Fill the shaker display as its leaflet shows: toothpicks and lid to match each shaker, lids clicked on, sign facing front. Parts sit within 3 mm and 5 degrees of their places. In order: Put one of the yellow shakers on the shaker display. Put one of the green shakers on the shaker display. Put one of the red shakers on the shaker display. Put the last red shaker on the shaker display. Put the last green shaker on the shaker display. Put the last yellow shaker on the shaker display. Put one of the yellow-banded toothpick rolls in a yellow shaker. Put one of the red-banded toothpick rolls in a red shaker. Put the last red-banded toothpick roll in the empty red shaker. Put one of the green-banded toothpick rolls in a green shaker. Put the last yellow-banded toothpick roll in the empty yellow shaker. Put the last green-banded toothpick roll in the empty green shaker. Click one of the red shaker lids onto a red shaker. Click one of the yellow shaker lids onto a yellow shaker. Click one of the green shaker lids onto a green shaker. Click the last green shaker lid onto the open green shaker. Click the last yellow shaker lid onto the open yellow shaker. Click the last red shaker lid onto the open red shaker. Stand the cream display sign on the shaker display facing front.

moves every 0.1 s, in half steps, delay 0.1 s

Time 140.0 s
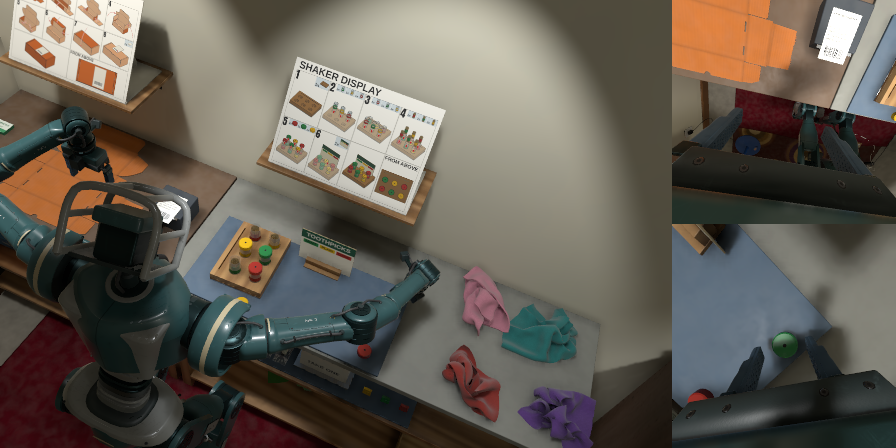C551 R593882490485597521581500558058e551810426 L368822531500600499592500460110e308798499

R500536500
R501538498
R500528500
R499514502
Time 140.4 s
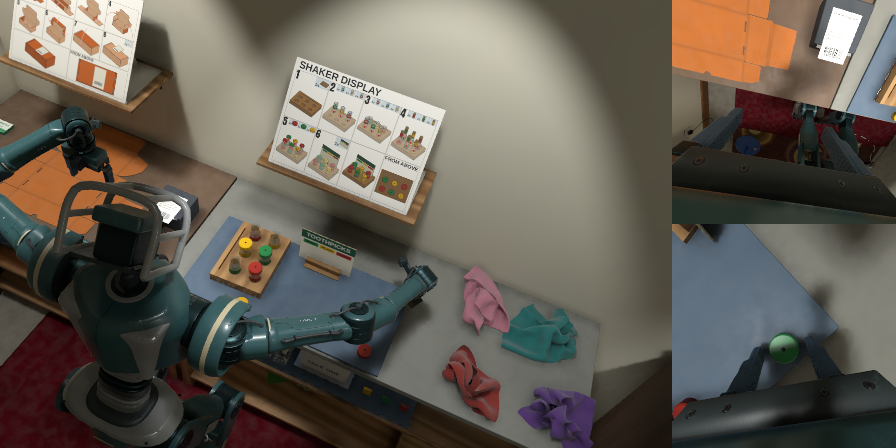C551 R593889490485597521581500558058e550814428 L368822531500600499592500460110e308798499

hold
R500502500
R501500498500500500472
R500500500
hold
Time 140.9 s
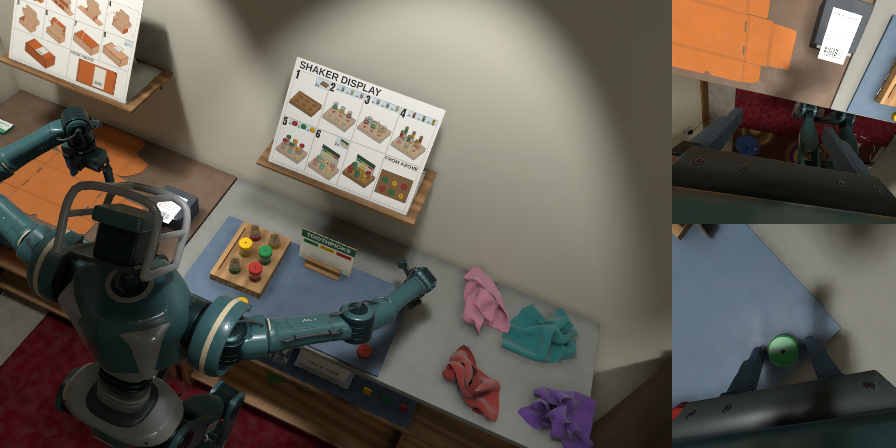C551 R593890490485597521581500558058e550815428 L368822531500600499592500460110e308798499

R500500500
hold
hold
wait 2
R497486500
